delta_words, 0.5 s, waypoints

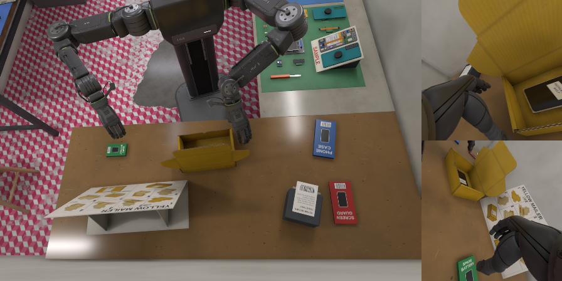R -476 942 452, -11 98 -19, 64 -7 -76, 55, tips 13 5 104, 18 73 105, 3 73 105, -11 74 102, -23 76 91. L -5 975 428, -6 100 -5, -41 2 91, 81, tips 12 17 100, 18 -93 103, 4 -95 102, -10 -96 99, -24 -94 82. Base. Camera 1089, -10 92 38, 99 11 0

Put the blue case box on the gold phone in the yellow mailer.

R right 0 tipaway 0 close 1t500500500i500500501m500499500r500500500l500500500 L right 227 down 1 away 10 ccw 33t500500500i500496498m500500500r500500500l500500500 B500500500
